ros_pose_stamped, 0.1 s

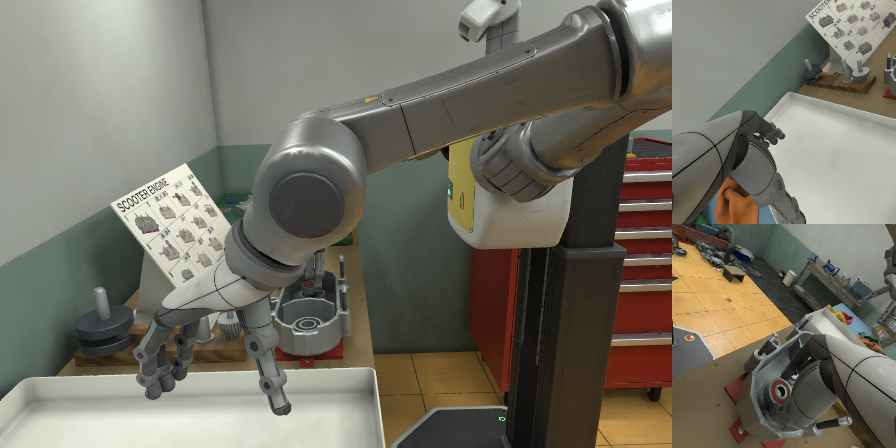R 440 74 840, 1 0 -100, -35 94 0, 22, tips 14 23 134, 17 75 135, 7 48 68, -11 47 60. L 486 588 969, 0 0 -100, -94 33 0, 104, tips 9 10 133, 25 -112 135, 6 -113 135, -11 -113 131. Base. Camera 367 969 1243, 2 -96 -30, -100 -1 -4
right_pose: {position: {x: 0.4399, y: 0.0741, z: 0.8396}, orientation: {x: -0.176, y: 0.984, z: 0.000, w: 0.003}}
right_gripper: {position: 0.0219}
right_thumb: {thumb_x: 0.0141, thumb_y: 0.0235, thumb_z: 0.1337}
right_index: {index_x: 0.0167, index_y: 0.0747, index_z: 0.1350}
right_middle: {middle_x: 0.0070, middle_y: 0.0485, middle_z: 0.0678}
right_ring: {ring_x: -0.0107, ring_y: 0.0469, ring_z: 0.0601}
left_pose: {position: {x: 0.4862, y: 0.5877, z: 0.9686}, orientation: {x: 0.578, y: -0.816, z: 0.000, w: 0.001}}
left_gripper: {position: 0.1037}
left_thumb: {thumb_x: 0.0088, thumb_y: 0.0099, thumb_z: 0.1331}
left_index: {index_x: 0.0249, index_y: -0.1124, index_z: 0.1349}
left_middle: {middle_x: 0.0065, middle_y: -0.1126, middle_z: 0.1353}
left_ring: {ring_x: -0.0113, ring_y: -0.1132, ring_z: 0.1313}
base: {forward: 0.0000, left: 0.0000, turn_left: 0.000}

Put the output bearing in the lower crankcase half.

right_pose: {position: {x: 0.4401, y: 0.0743, z: 0.8358}, orientation: {x: -0.175, y: 0.984, z: 0.000, w: 0.003}}
right_gripper: {position: 0.0069}
right_thumb: {thumb_x: 0.0160, thumb_y: 0.0487, thumb_z: 0.1268}
right_index: {index_x: 0.0202, index_y: 0.0507, index_z: 0.1272}
right_middle: {middle_x: 0.0070, middle_y: 0.0482, middle_z: 0.0678}
right_ring: {ring_x: -0.0107, ring_y: 0.0470, ring_z: 0.0602}
left_pose: {position: {x: 0.4862, y: 0.5875, z: 0.9687}, orientation: {x: 0.578, y: -0.816, z: 0.001, w: 0.001}}
base: {forward: 0.0000, left: 0.0001, turn_left: 0.000}
